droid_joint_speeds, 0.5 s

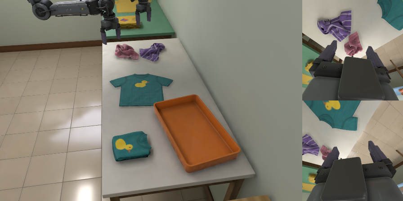R joints 10 -9 -41 87 -2 -100 44, 385 70 308, 0 0 -100, 0 -100 0, 94. L joints -12 -3 26 114 12 -102 -38, 312 414 304, 0 0 -100, 0 -100 0, 94. Torso joints 743. Base. Camera 1485 -749 933, -53 56 -63, 73 69 0

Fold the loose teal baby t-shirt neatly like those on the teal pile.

[0.00, 0.00, 0.00, 0.00, 0.00, 0.00, 0.00, 0.00, 0.00, 0.00, 0.00, 0.00, 0.00, 0.00, 0.00, 0.00, 0.000, 0.134, -0.146, 0.645]
